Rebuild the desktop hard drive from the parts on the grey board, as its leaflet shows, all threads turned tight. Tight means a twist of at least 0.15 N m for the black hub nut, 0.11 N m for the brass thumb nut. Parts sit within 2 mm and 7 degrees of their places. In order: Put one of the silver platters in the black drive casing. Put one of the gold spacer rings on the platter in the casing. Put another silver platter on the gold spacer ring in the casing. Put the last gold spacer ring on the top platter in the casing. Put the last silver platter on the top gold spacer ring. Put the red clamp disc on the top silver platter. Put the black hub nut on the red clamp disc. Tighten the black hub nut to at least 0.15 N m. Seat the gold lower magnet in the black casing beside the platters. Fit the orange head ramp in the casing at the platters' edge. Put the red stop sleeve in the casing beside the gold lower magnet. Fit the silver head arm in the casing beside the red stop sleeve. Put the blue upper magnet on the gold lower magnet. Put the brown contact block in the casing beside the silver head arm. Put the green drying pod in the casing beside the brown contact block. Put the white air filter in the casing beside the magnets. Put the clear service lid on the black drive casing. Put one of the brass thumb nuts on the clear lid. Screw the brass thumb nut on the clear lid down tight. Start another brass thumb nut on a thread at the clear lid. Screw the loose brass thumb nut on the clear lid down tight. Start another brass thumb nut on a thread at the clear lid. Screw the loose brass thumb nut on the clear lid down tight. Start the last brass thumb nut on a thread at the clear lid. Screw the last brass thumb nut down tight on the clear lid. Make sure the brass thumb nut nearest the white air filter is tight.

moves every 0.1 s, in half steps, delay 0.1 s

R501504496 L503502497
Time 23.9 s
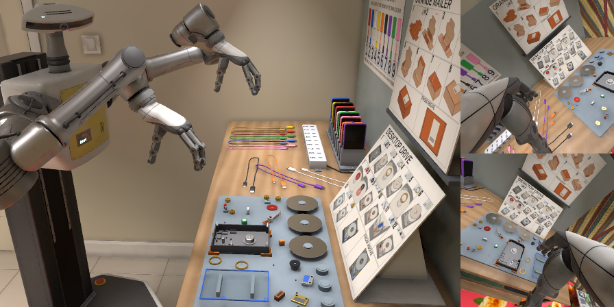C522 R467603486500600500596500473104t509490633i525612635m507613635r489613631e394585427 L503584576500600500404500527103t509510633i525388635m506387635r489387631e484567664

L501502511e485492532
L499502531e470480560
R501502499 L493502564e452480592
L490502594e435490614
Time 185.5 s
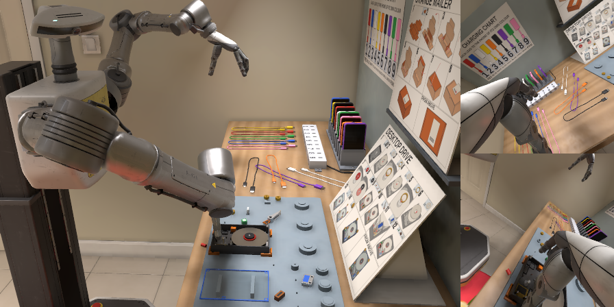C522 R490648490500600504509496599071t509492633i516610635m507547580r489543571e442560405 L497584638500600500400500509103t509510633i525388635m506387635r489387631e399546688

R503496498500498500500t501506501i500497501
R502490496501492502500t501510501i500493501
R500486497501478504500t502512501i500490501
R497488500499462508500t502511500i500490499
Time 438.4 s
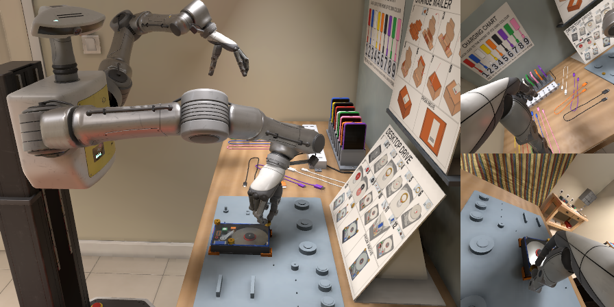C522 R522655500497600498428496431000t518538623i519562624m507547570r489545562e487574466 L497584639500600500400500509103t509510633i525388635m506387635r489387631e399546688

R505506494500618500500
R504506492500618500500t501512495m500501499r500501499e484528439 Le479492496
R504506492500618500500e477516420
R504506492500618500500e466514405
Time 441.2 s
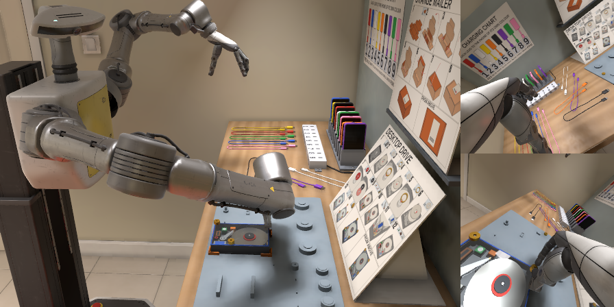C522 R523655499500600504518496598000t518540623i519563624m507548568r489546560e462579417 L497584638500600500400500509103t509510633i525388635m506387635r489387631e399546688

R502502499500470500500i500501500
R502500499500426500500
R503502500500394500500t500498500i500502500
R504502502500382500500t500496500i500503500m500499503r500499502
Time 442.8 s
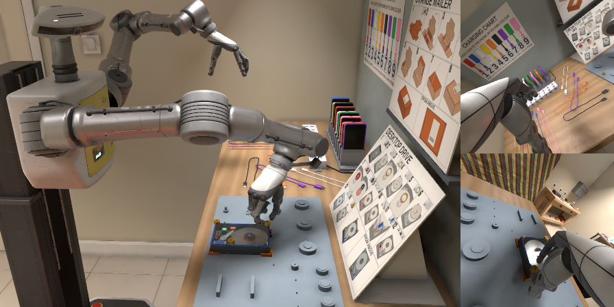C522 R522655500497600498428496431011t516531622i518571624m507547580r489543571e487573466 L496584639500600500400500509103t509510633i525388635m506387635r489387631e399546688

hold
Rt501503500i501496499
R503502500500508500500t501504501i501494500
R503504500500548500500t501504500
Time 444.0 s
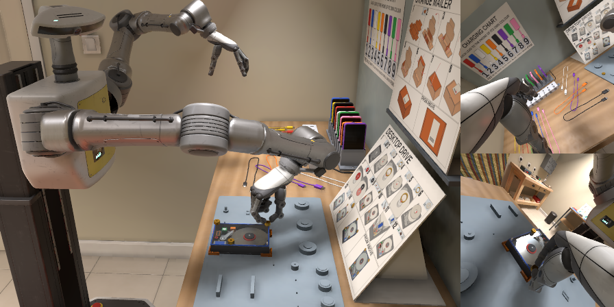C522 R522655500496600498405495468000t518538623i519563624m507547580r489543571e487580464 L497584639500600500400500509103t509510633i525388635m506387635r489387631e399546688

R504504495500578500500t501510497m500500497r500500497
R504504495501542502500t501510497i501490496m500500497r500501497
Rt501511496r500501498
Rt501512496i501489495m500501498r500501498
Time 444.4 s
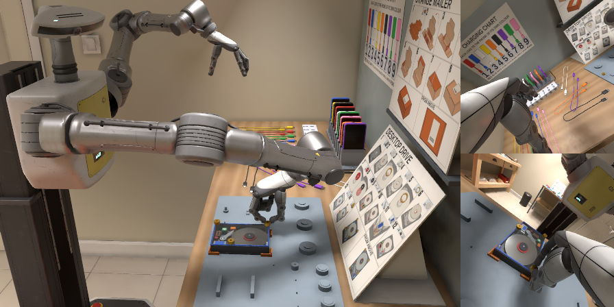C522 R522655500496600500401496509000t518538623i520562624m507547577r489543568e485583457 L497584638500600500400500509103t509510633i525388635m506387635r489387631e399546688

R502504499500502500500t501513495i502488494
R503504498500534500500t501514495i502487494m500500498
R503506498500580500500t502515494i503487493r500500499
R504504495500578500500t502515494i503486493m500500498r500501498
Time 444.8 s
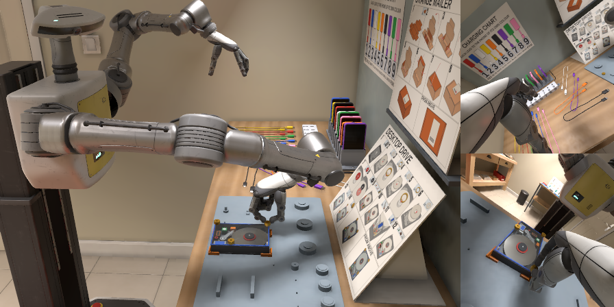C522 R523655500496600500402496519000t518538623i519562624m507548574r489545565e484583455 L497584639500600500400500509103t509510633i525388635m506387635r489387631e399546688

R501504494503542500500t502516493i503485492m500501498
Rt502516493
R500504497500502500500t502517492i502484491r500500499
Rt502518492i503483491
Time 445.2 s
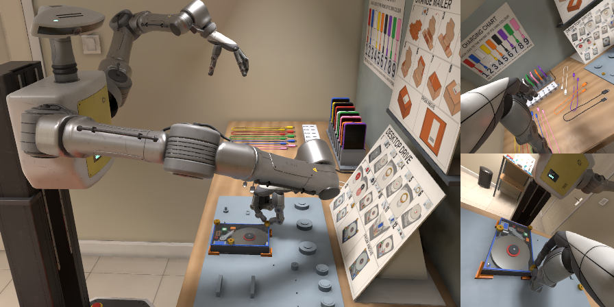C522 R523655500496600502415495552000t518539623i519562624m507548571r489546563e481584445 L497584638500600500400500509103t509510633i525388635m506387635r489387631e399546688

Rt502519491i504483490
Rt502520491i504482490m500500499
R502506496500534500500t502520491i504481489
R502506496500580500500t502521491r500500499e463486428
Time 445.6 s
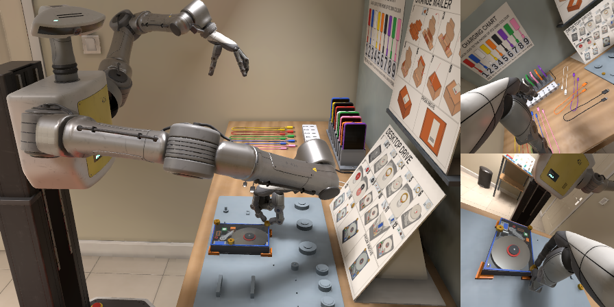C522 R523655500496600502416496554000t518539623i519562624m507548571r489545563e481584445 L497584638500600500400500509103t509510633i525388635m506387635r489387631e399546688

R504504495502580499500t502522490i504480488m500500499
R501504494503542500500t502523490i504479488
Rt503523489i504479487r500501499
R502504499501502502500t503524488i504478486m500500499
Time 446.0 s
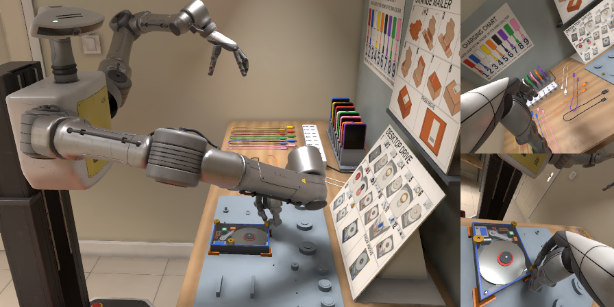C522 R523655500498600503445496583000t518539623i520562624m507548570r489545562e475582434 L496584638500600500400500509103t509510633i525388635m506387635r489387631e399546688

Rt502522489i503479487
Rt501511496i502490495
R500504497500498500500t500500501i501500500m500500501r500499501
R500502497500466500500t500499500i500501500
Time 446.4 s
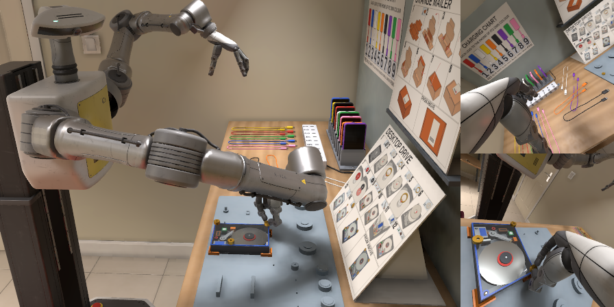C522 R523655500497600504445496584000t518539623i520562624m507548569r489546561e475583434 L497584638500600500400500509103t509510633i525388635m506387635r489387631e399546688

R500502497500418500500
R503502500500386500500t500498500i500502500
R502502503498376501500t500497500i500502500
R501500502497374500500t499495500i499505500m500499502r500499502
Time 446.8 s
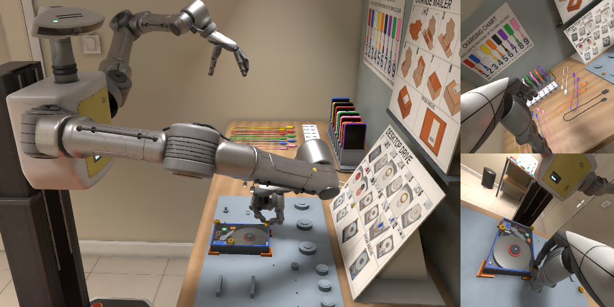C522 R523655500496600503408496540002t517537623i520564625m507548570r489545562e481584445 L497584638500600500400500509103t509510633i525388635m506387635r489387631e399546688

R500500500497374500500t499493499i498506499m500499506r500499505
R499502498497374500500t499495499m500499508r500499506e518450584
R499504498497376500500r500499506
R502504499497408500500m500500504r500499504
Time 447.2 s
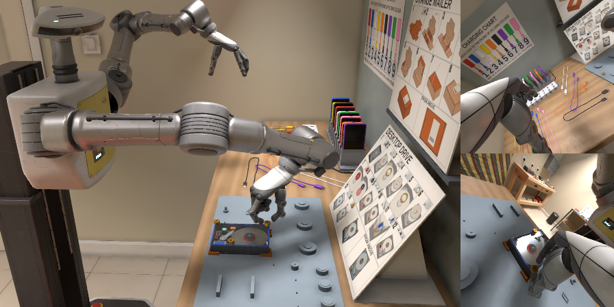C522 R522655500496600499411496455011t516531622i518570624m507547577r489544567e486579463 L497584638500600500400500509103t509510633i525388635m506387635r489387631e399546688

R503502498498456501500
Rt500501500m500500502r500500501
Rr500500501
Ri500499500
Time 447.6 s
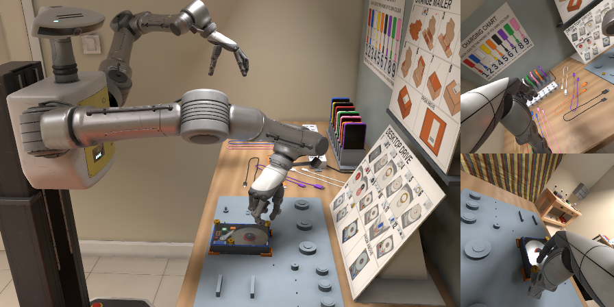C522 R522655500497600498428496430012t516531622i518571624m507547579r489543571e487573467 L497584638500600500400500509103t509510633i525388635m506387635r489387631e399547688

R502504499t501504500i501496500
R500504500t501505500i501495500
Rt501505500i500495500
Rt501505500i500495500
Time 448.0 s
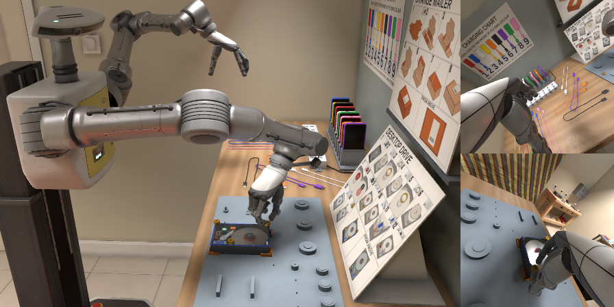C522 R522655500497600497428496430006t517535622i519567624m507547580r489543571e487573467 L496584639500600500400500509103t509510633i525388635m506387635r489387631e399547688

Rt501505500i500495500
Rt501505500i501495500
Rt500501499i500498499
R503504498500502500500t501506498i501494497m500500499r500500499
R503506498500536500500t501507498i501493497m500500498r500500498
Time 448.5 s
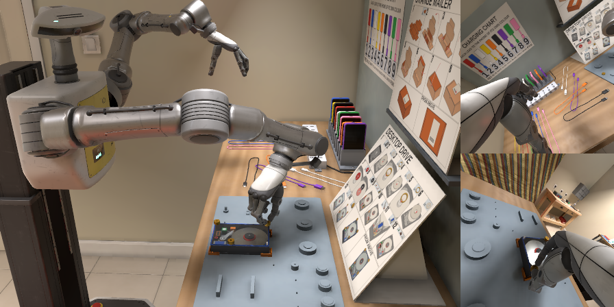C522 R522655500497600497428496430001t518538623i519563625m507547580r489543571e487573467 L497584638500600500400500509103t509510633i525388635m506387635r489387631e399547688

R503504498500580500500t501507498m500500497r500501497
R505504496500578500500t501508497i501493497
R504506495500542500500t501509497i501492497m500500497r500501498
Rt501509497i502491496r500500498
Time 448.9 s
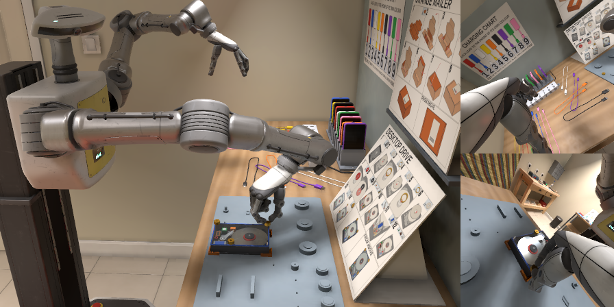C522 R522655500496600498407496463000t518539623i519563624m507547577r489544568e487579464 L497584638500600500400500509103t509510633i525388635m506387635r489387631e399547688

Rt501510496i502490495
R503506498501502502500t501511496i502490495m500500499
R503506498501534502500t501512495i502489494m500501499r500500499
R503506498500580500500t501513495i502488494m500501498
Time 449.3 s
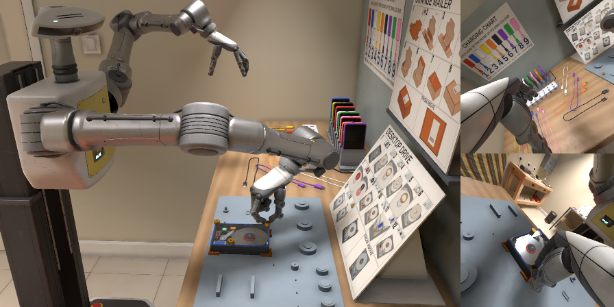C522 R522655500496600498405496468000t518539623i519563624m507547575r489544567e487579463 L496584639500600500400500509103t509510633i525388635m506387635r489387631e399547688

R505506496500580500500t502514495i502487494r500501499
R504506495501542502500t502514494i502487493r500501499
Rt502515494i502486493m500500499
Rt502516493i502485492r500500499
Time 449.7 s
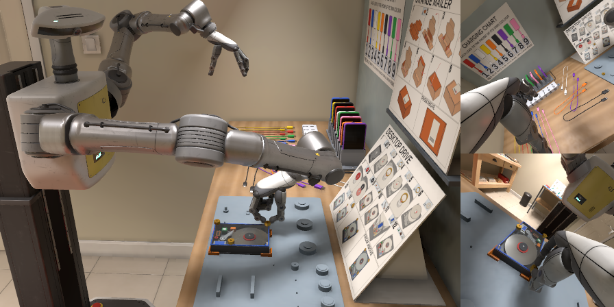C522 R522655500495600500401495510000t518538623i519563624m507548573r489545565e485583457 L496584638500600500400500509103t509510633i525388635m506387635r489387631e399547688

R502506496502502499500t502517493m500500499r500500499
R502506496502536499500t502518492i503484491
R504506495500582500500t502518492i503483491m500500499r500500499
R504506495500580500500t502519491m500500499r500500499
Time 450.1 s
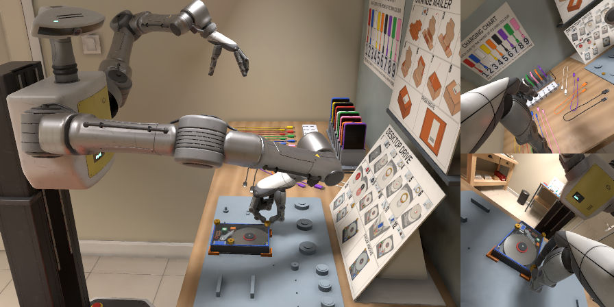C522 R522655500496600501401496513000t518538623i519562624m507548572r489545564e484583454 L497584639500600500400500509103t509510633i525388635m506387635r489387631e399547688

R501504492501542502500t502520491i503483490m500500499
R500504493501512502500t502521491i502482490m500500499r500501499e497490492
R500506493t503521491i501481489m500500499r500501499
Rt503522490i499481488m500500499
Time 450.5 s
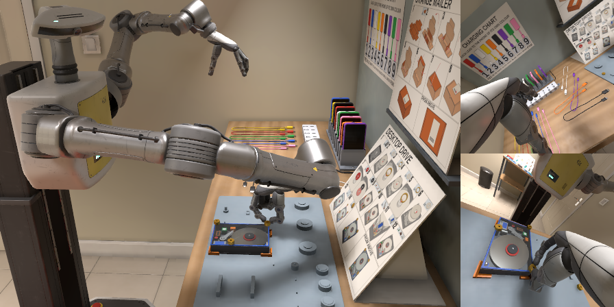C522 R523655501496600502415496552000t518539623i523562624m507548571r489545563e481584446 L496584639500600500400500509103t509510633i525388635m506387635r489387631e399547688

Rt503523489i501480487m500500499r500500499
R501506494500518500500t504524488i504479487m500500499
R501506494500540500500t504524488m500501499r500500499
R501506494500540500500t504525488i504478486m500501499r500500499
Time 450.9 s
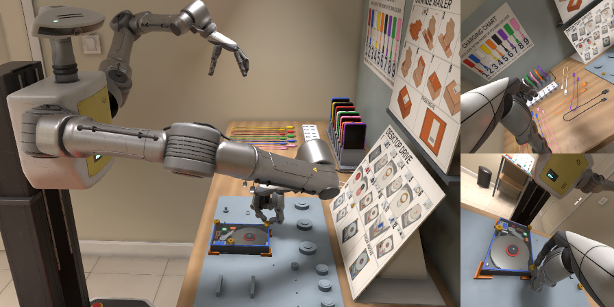C522 R523655501496600502415496553000t518539623i520562624m507548570r489546562e481584445 L497584638500600500400500509103t509510633i525388635m506387635r489387631e399546688

R501506494500522500500t504526487m500501499
Rt504526487m500500499r500501499
Rt504526487
Rt504526487
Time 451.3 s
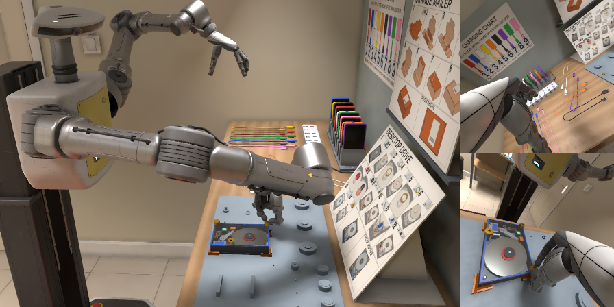C522 R523655500497600502428496569001t518539623i519562624m507549569r489546561e478584440 L497584638500600500400500509103t509510633i525388635m506387635r489387631e399546688

R501506494501518502500t504526487
R501506494500542500500t504526487m500500499
R501506494500542500500t504526487
Rt504526487
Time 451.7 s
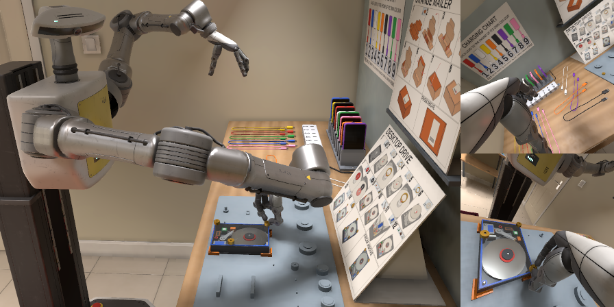C522 R523655500497600503438496578000t518539623i519562624m507549568r489547561e477583436 L497584639500600500400500509103t509510633i525388635m506387635r489387631e399546688

hold
hold
Rt503518493i503485492
Rt501504498i501496498
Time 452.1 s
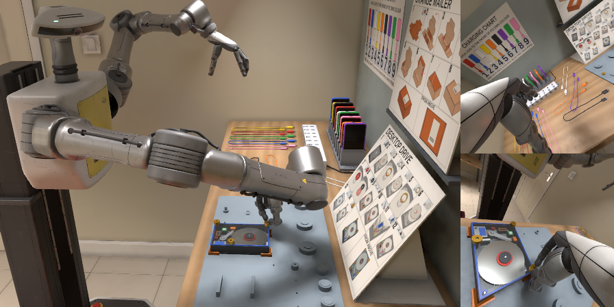C522 R523655500497600503445496583000t518539623i519562624m507549567r489547561e475583434 L497584639500600500400500509103t509510633i525388635m506387635r489387631e399546688

Rt500499500i500501500
Ri499501500
Rt500498500
Ri500502500
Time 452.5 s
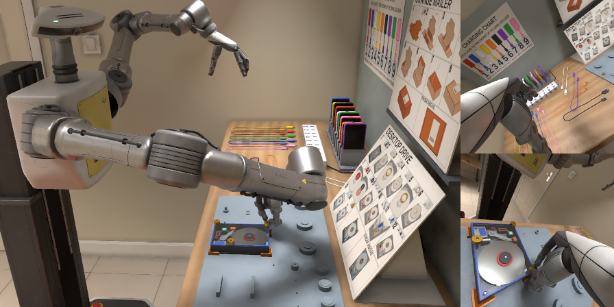C522 R523655500497600503445496584001t518538623i519562624m507549567r489547561e475583434 L497584638500600500400500509103t509510633i525388635m506387635r489387631e399546688

Rt499496500i499505500
Rt499494500i499509500m500499505r500498504
Rt499493500i499509500m500499506r500499506
Rt499495499i499504499m499500506r500499506
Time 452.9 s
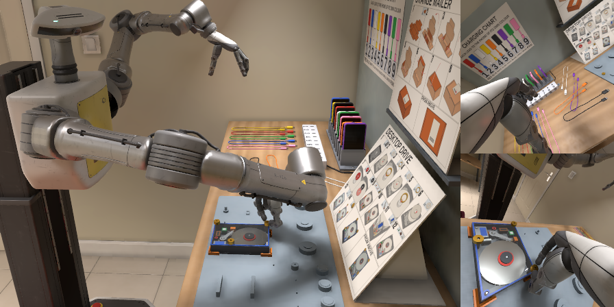C522 R523656500497600503445496584007t517534623i518568624m507548568r489546561e475583434 L497584638500600500400500509103t509510633i525388635m506387635r489387631e399546688

Rt500498499m499500507r500499506
Ri500499500m500500506r500498504
R502500499m500499505r500498504
R502496499m500500502r500499502
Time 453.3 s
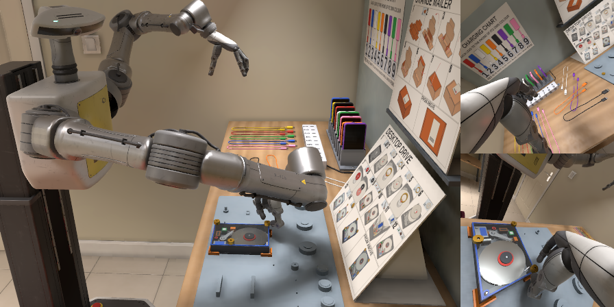C522 R523655500497600503445496584013t516530622i518572623m507548576r489545569e475583434 L497584638500600500400500509103t509510633i525388635m506387635r489387631e399546688

R503492500500494500500m500500501
R505490506500476500500m500500501
R508490514500452500500
R511496524500424500500
